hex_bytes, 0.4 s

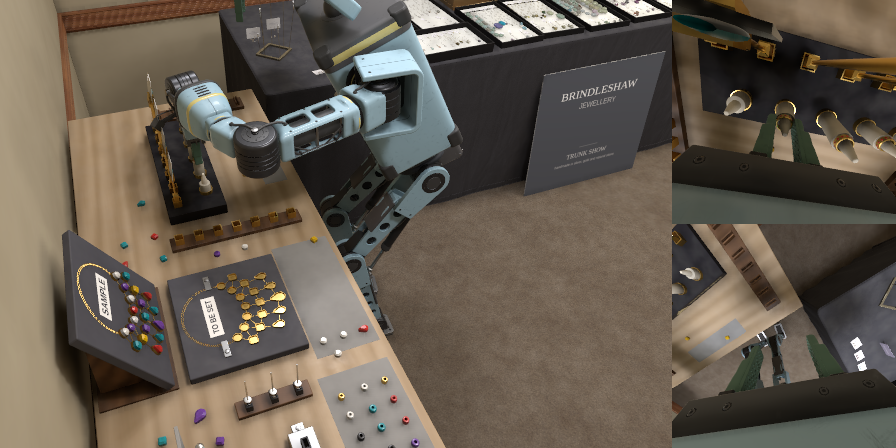R -275 736 1713, -1 100 0, -3 0 100, 61. L -356 939 1261, 1 100 0, -36 1 93, 22. Base. Camera 1033, 1 68 73, 100 -2 0

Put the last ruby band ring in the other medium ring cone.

8008008008008008007137FC8017FF800800800ABE800800800
